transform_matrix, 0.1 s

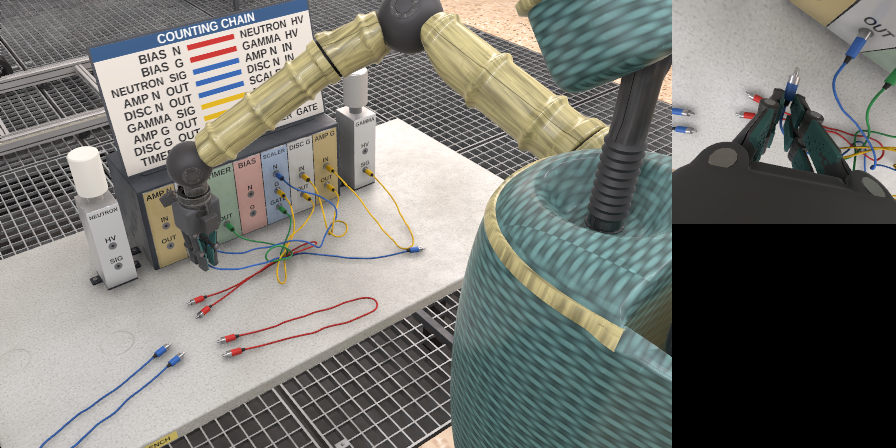R 797 131 90, 6 0 -100, 6 -100 0, 12. Camera -209 644 961, 61 -53 -59, -67 -74 -3
matrix: 0.996 0.060 0.058 0.797 0.060 -0.998 -0.001 0.131 0.058 0.005 -0.998 0.090; gripper: 0.012

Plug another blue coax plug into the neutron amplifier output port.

matrix: 0.993 -0.102 0.066 0.821 -0.102 -0.995 -0.006 0.149 0.066 -0.001 -0.998 0.078; gripper: 0.006
